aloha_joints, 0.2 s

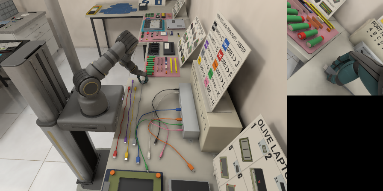R joints -38 59 43 107 81 -64 -37, 263 392 12, 0 5 -100, 100 -2 0, 15, tips 13 25 104, 20 52 105, 5 52 105. Torso joints 585. Base. Camera 391 -594 776, -10 74 -67, 100 8 -5
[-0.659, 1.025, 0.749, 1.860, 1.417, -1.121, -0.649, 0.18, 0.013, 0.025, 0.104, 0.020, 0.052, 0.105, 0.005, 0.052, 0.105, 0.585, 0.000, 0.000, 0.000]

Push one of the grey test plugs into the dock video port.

[-0.660, 1.028, 0.747, 1.860, 1.416, -1.121, -0.648, 0.00, 0.015, 0.045, 0.098, 0.019, 0.042, 0.102, 0.005, 0.044, 0.102, 0.585, 0.000, 0.000, 0.000]
